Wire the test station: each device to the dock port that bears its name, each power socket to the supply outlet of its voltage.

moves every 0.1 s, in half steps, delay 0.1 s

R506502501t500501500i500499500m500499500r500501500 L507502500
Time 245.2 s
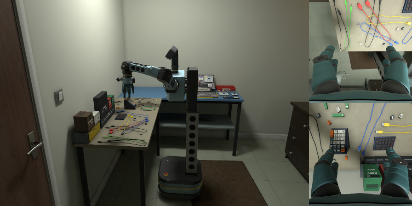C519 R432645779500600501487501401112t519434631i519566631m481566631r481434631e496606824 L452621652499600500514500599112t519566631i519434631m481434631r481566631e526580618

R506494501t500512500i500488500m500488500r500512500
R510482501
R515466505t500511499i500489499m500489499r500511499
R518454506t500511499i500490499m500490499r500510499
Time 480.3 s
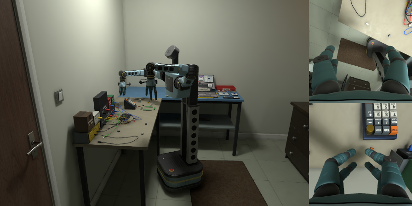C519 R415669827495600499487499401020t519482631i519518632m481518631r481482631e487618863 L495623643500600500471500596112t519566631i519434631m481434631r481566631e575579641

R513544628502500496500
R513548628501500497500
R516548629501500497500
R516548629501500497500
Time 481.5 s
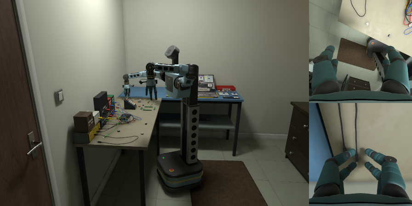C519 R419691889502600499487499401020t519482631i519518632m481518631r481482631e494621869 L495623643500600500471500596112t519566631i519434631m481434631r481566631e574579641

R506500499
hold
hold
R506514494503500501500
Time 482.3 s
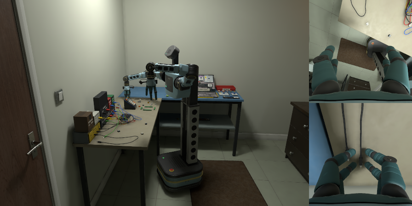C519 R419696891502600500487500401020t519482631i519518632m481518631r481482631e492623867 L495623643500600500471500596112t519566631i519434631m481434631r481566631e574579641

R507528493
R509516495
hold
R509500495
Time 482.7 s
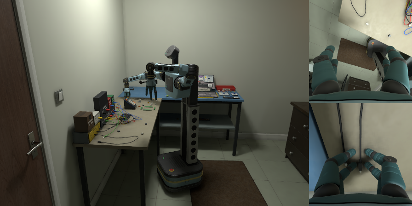C519 R419702891502600500487500401020t519482631i519518632m481518631r481482631e491626865 L495623643500600500471500596112t519566631i519434631m481434631r481566631e574579641

Rt500505500i500494500m500495500r500505500
hold
Rt500505500i500494500m500495500r500505500
Rt500501499i500498499m500498499r500501499
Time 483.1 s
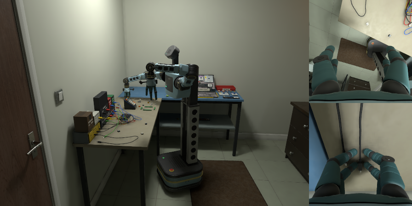C519 R419702891502600500487500401011t519486631i519513632m481515631r481486631e491626865 L495623643500600500471500596112t519566631i519434631m481434631r481566631e574579641

Rt500505498i500492497m500492497r500507497
Rt500510496i500485493m500485494r500515494
Rt500514494i500479489m500478490r500521490
Rm500479490r500521490
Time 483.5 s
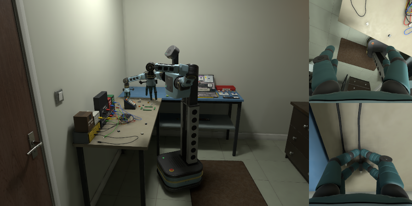C519 R419702891502600500487500401000t519492629i519507629m481512630r481489630e491626865 L495623643500600500471500596112t519566631i519434631m481434631r481566631e574579641

hold
hold
R510484496t500519489i500471480m500468480r500531480
R512468497t500528481i500461466m500457465r500542465
R515446498t500528480i500460464m500457463r500542463
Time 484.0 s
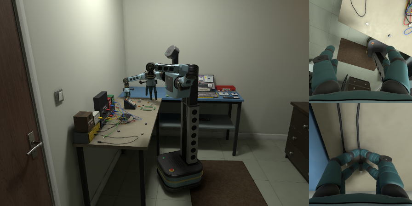C519 R419702891502600500487500401000t519492629i519506629m481511630r481490630e491626866 L495623643500600500471500596112t519566631i519434631m481434631r481566631e574579641

R520432497501502502500r500543463
R529424498501504502500
R538422500501506502500
R542422500500508500500
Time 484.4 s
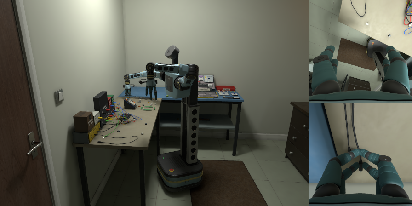C519 R422690891501600501485501401000t519493629i519504629m481510630r481490630e496621870 L495623643500600500471500596112t519566631i519434631m481434631r481566631e574579641

R544418499498510501500
R545408501498510501500
R548392501498510501500
R549372500500510504500
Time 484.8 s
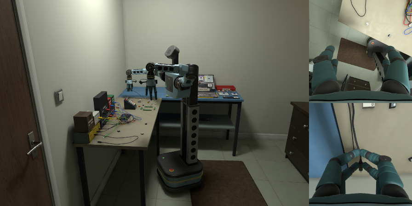C519 R428675892500600501480501402000t519493629i519504629m481510630r481490630e505616875 L495623643500600500471500596112t519566631i519434631m481434631r481566631e574579641

R551356499502512511500e533488512
R556346499503516517500e539496514
R562344497506520522500
R563342496508522525500
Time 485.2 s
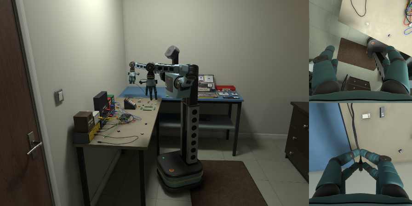C519 R437650892493600503472501404000t519493629i519504629m481510630r481490630e515613878 L495623643500600500471500596112t519566631i519434631m481434631r481566631e574579641

R565344495510524527500
R559344497510522527500
R550346497510520527500i500463465e489486497
R534346498514518531500t499526482e485472495
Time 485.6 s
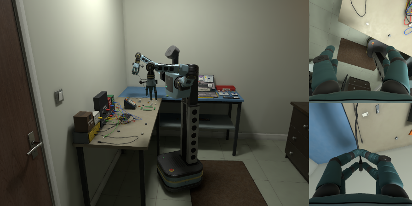C519 R446623892478597511459501409000t519494628i519504628m481510630r481490630e524612880 L495623643500600500471500596112t519566631i519434631m481434631r481566631e574579641

R521346496517518536500e484458493
R513348494523518542500e489452493
R509350495527518547500e502444492
R504350495530518549500t500526482e529426487
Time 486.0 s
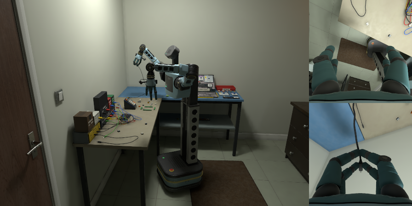C519 R449600893462590522451501413000t519494628i519504628m481510630r481490630e524607879 L495623643500600500471500596112t519566631i519434631m481434631r481566631e574579641

R500348493531516551500e555408478
R494344490534514552500e550406471
R488342488537510552500e529422471
R486348485536508551500
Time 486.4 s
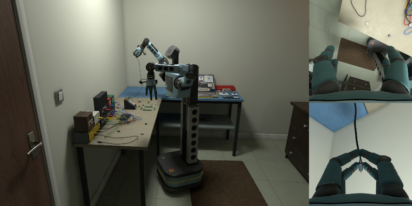C519 R449570893441567544440501420000t519494628i519504628m481510630r481490630e533592876 L495623643500600500471500596112t519566631i519434631m481434631r481566631e574579641

R489354481535506546500
R499362472531504542500
R513370464527504537500
R527386453525502534500
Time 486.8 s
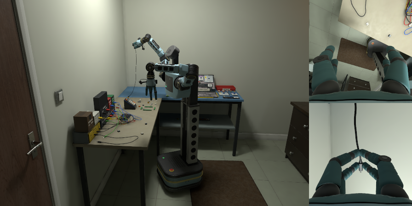C519 R447545889429541558437501422000t519494628i519504628m481510630r481490630e536582871 L495623643500600500471500596112t519566631i519434631m481434631r481566631e574579641

R536402448523502530500
R530416453524500528500
R522422463521500527500
R516428472519500523500
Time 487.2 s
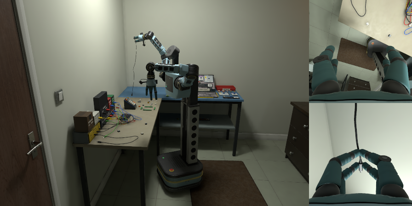C519 R451528882425519563436500423000t519494628i519504628m481510630r481490630e539576867 L495623643500600500471500596112t519566631i519434631m481434631r481566631e574579641

R517432473516500518500
R527440467511500514500
R540446459509500511500e489486490
R552464451505500509500e489496497
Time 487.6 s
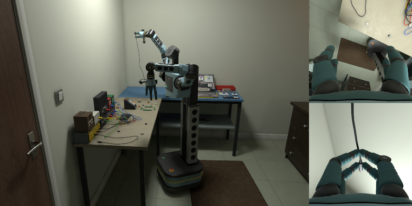C519 R454516877424506564436500423000t519494628i519504628m481510630r481490630e540573864 L495623643500600500471500596112t519566631i519434631m481434631r481566631e574579641

R557482448e494500501
R550496455
R539500464
R526500477
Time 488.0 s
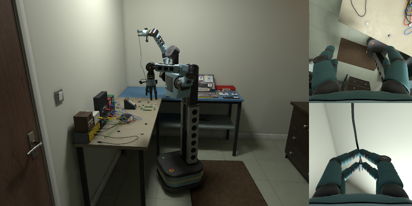C519 R463513869423503564436500423000t519494628i519504628m481510630r481490630e541572863 L495623643500600500471500596112t519566631i519434631m481434631r481566631e574579641

hold
hold
hold
hold
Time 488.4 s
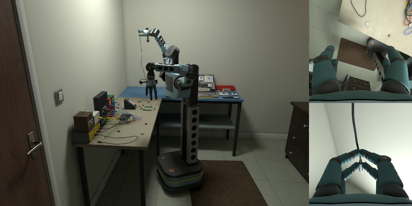C519 R464513867423503564436500423000t519494628i519504628m481510630r481490630e543571863 L495623643500600500471500596112t519566631i519434631m481434631r481566631e574579641

hold
hold
hold
hold
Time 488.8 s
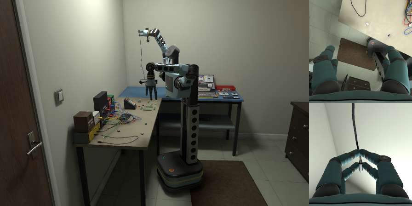C519 R465513867423503564436500423000t519494628i519504628m481510630r481490630e543571863 L495623643500600500471500596112t519566631i519434631m481434631r481566631e574579641

hold
hold
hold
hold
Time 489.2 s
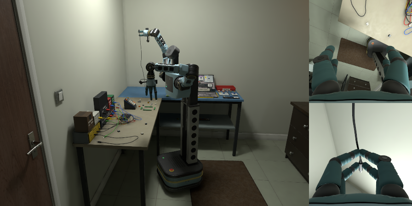C519 R464513867423503564436500423000t519494628i519504628m481510630r481490630e543571863 L495623643500600500471500596112t519566631i519434631m481434631r481566631e574579641

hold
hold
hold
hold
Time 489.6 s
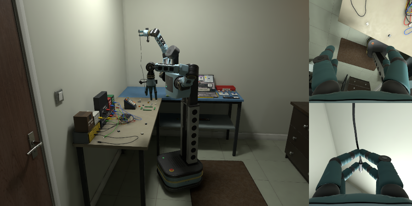C519 R464513867423503564436500423000t519494628i519504628m481510630r481490630e543571863 L495623643500600500471500596112t519566631i519434631m481434631r481566631e574579641

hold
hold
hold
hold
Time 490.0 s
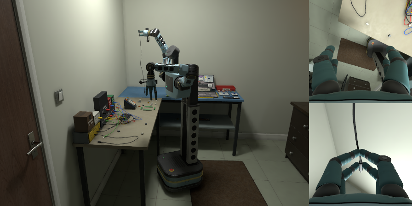C519 R464513867423503564436500423000t519494628i519504628m481510630r481490630e543571863 L495623643500600500471500596112t519566631i519434631m481434631r481566631e574579641

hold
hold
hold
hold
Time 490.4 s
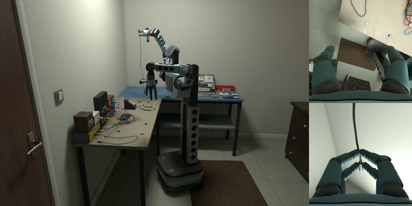C519 R464513867423503564436500423000t519494628i519504628m481510630r481490630e543571863 L495623643500600500471500596112t519566631i519434631m481434631r481566631e574579641

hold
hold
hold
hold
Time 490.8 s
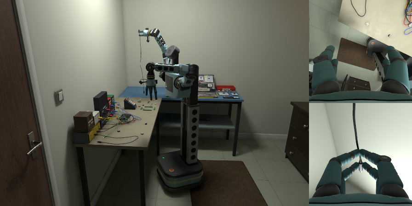C519 R464513867423503564436500423000t519494628i519504628m481510630r481490630e543571863 L495623643500600500471500596112t519566631i519434631m481434631r481566631e574579641

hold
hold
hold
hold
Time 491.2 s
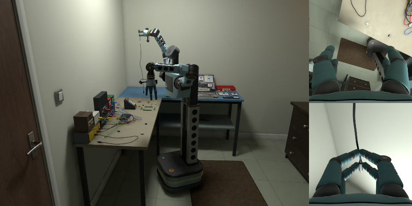C519 R464513867423503564436500423000t519494628i519504628m481510630r481490630e543571863 L495623643500600500471500596112t519566631i519434631m481434631r481566631e574579641

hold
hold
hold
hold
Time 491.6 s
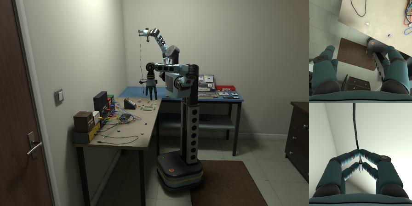C519 R464513867423503564436500423000t519494628i519504628m481510630r481490630e543571863 L495623643500600500471500596112t519566631i519434631m481434631r481566631e574579641

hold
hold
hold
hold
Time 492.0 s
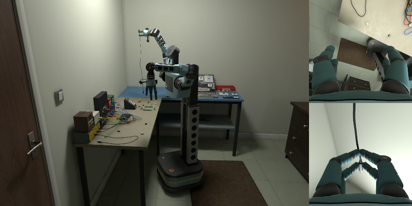C519 R464513867423503564436500423000t519494628i519504628m481510630r481490630e543571863 L495623643500600500471500596112t519566631i519434631m481434631r481566631e574579641

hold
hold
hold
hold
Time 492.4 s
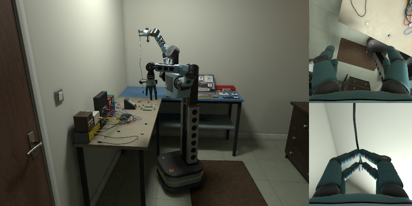C519 R464513867423503564436500423000t519494628i519504628m481510630r481490630e543571863 L495623643500600500471500596112t519566631i519434631m481434631r481566631e574579641

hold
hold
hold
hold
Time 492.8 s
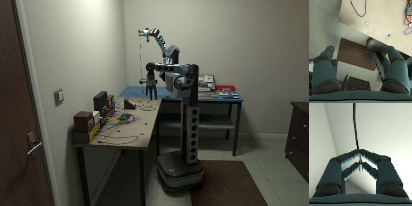C519 R464513867423503564436500423000t519494628i519504628m481510630r481490630e543571863 L495623643500600500471500596112t519566631i519434631m481434631r481566631e574579641

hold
B501502500
B503507500
B505513501
B507520501
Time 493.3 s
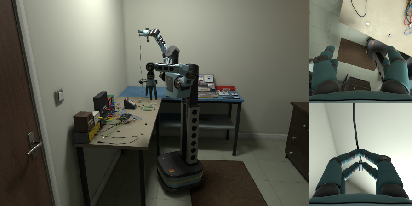C519 R464513866423503564436500423000t519494628i519504628m481510630r481490630e543571861 L495622642500600499471501596112t519566631i519434631m481434631r481566631e574579640

B509526501
B512532501
B514537501
B516541501
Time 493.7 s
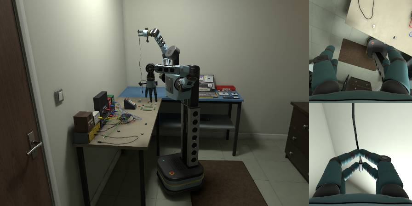C519 R464513852423503564436500423000t519494628i519504628m481510630r481490630e542571850 L495623629500600500470500596112t519566631i519434631m481434631r481566631e574579629

B517546502
B519551502
B521555502
B522559502
